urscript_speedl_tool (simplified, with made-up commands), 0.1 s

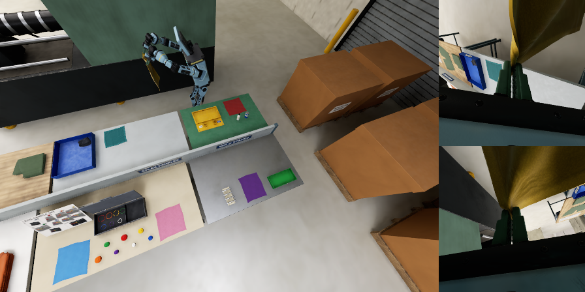R -943 1260 1998, -57 79 -23, 22 -11 -97, 4. L -852 1262 1766, -57 79 -21, 80 59 3, 5. Base. Camera 1829, 5 90 44, 100 -6 0

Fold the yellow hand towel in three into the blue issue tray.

right: speedl(in_tool([0.000, 0.000, 0.000, 0.00, 0.00, 0.00]), a=5)
right: rq_move(241)
left: speedl(in_tool([0.000, 0.000, 0.000, 0.00, 0.00, 0.00]), a=5)
left: rq_move(241)
set_base([0.300, -0.004, 0.00])
